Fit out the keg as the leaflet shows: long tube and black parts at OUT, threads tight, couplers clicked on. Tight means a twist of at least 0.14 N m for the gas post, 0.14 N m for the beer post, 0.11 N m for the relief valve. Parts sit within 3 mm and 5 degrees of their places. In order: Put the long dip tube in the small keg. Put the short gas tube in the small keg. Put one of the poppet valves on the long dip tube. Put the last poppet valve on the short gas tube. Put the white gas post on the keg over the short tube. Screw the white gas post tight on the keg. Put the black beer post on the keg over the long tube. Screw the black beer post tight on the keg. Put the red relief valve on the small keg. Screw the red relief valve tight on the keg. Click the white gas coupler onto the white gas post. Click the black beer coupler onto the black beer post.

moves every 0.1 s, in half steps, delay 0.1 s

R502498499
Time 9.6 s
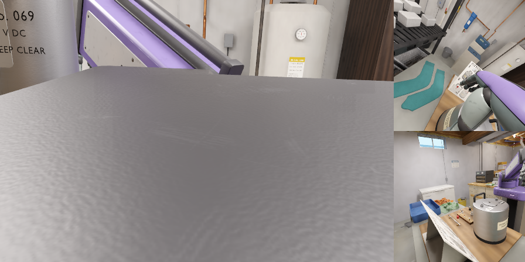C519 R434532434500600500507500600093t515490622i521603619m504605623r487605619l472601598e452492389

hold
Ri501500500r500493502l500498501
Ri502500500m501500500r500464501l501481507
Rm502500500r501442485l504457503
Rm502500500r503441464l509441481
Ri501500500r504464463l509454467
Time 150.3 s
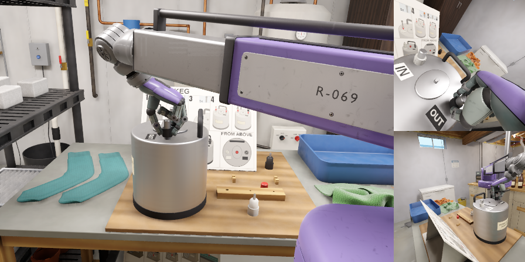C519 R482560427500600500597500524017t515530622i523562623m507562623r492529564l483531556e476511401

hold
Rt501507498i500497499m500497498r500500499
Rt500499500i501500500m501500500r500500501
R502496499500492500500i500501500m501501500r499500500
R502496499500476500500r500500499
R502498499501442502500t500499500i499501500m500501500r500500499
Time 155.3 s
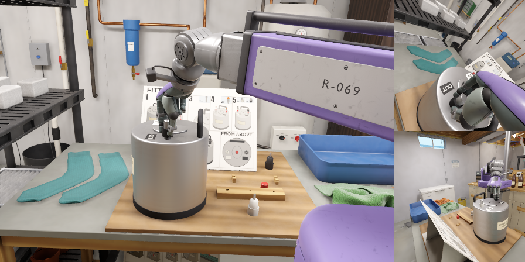C519 R482560427500600498474501597017t515531621i524563623m506562622r492529569l484530559e509512383

R500496500502614499500
R500498500500616497500r500500496l500501499
R500498500500616497500
R500496500500616497500
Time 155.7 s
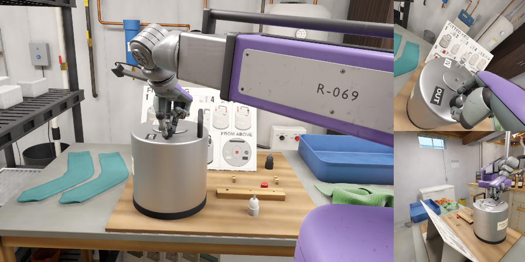C519 R482560427499600499550501587017t514531621i524563623m506562622r492528566l483531557e490511387

R502496499500614497500
R502496499498608497500
R503496500498572497500
hold
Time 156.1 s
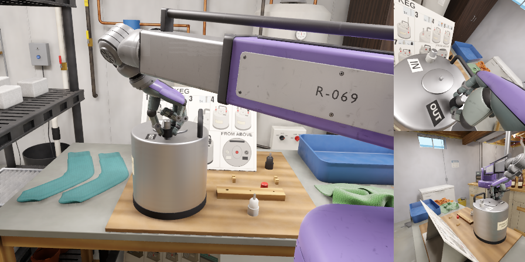C519 R482560427499600501595501530017t514531621i524563623m506563622r492528565l483531556e477511400

R502496499
hold
R502496499500502500500
hold
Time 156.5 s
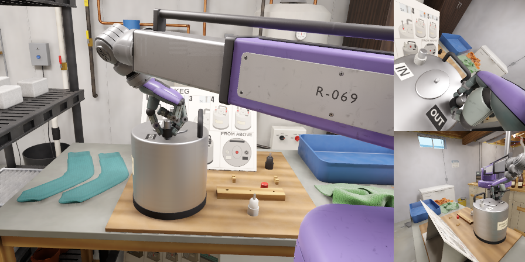C519 R482560427500600500597500524017t514531621i524563623m506563622r492528565l483531556e476511400

hold
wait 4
Rt504516494r500501498
hold
hold
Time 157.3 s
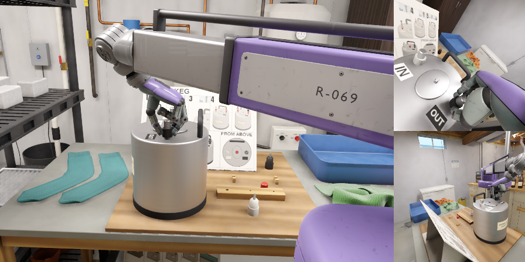C519 R482560427500600500597500523017t514531621i524563623m506563622r492529565l483531556e476511401

Rt501508497i499496499m500495498r500500499
R503494500498498501500t499500500i500499500m500501500r500499500l500499500
R503496500498490501500t499499500i500501500l500499500
R503496500500476500500l500501500
